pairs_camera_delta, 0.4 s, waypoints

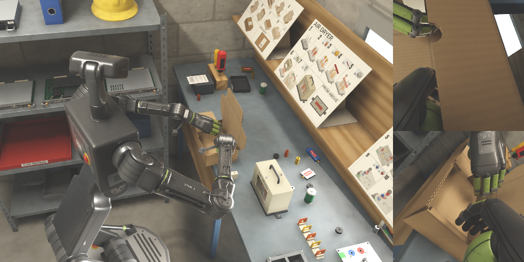R 119 114 1690, 21 69 70, -23 -66 72, 59, tips 14 11 124, 21 86 125, 4 83 125, -12 83 122, -27 84 109. L 84 -7 1847, 54 12 83, -71 -46 53, 57, tips 14 -10 124, 21 -82 126, 5 -82 125, -12 -82 122, -29 -83 110. Base. Camera 2121, 4 -74 -67

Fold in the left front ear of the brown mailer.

R: position x=-2 y=-44 z=-11 rotation rx=-2.8 ry=-6.6 rz=+11.5 grip=+1 thumb thumb_x=+1 thumb_y=-1 thumb_z=+0 index index_x=+0 index_y=-1 index_z=+0 middle middle_x=+0 middle_y=+0 middle_z=+0 ring ring_x=+0 ring_y=+2 ring_z=+0 little little_x=-1 little_y=+3 little_z=+0 | L: position x=-12 y=-36 z=-35 rotation rx=-0.9 ry=-1.0 rz=-0.5 grip=+3 thumb thumb_x=+0 thumb_y=+2 thumb_z=+0 index index_x=+0 index_y=-2 index_z=+0 middle middle_x=-1 middle_y=-2 middle_z=+0 ring ring_x=+0 ring_y=-3 ring_z=+0 little little_x=+2 little_y=-4 little_z=-1 | base forward=+0 left=+0 turn_left=+0.0
